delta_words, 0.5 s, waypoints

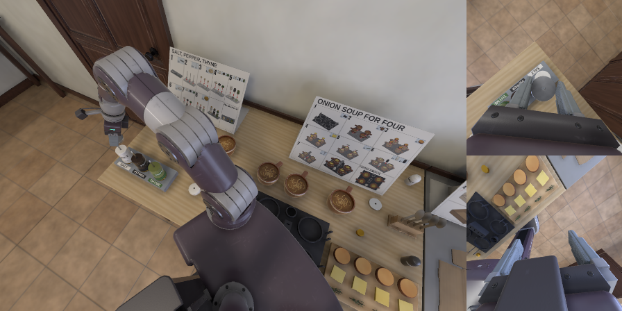R 436 516 -168, 1 100 -1, 57 -1 -82, 94. L -457 630 445, -41 91 -9, -22 -1 98, 48. Base. Head 55 60. Camera 1690, 0 87 50, 100 0 0

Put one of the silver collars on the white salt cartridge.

R right 0 tipaway 0 L left 18 down 11 near 4 tipaway 0 close 12 B500500500 E499500
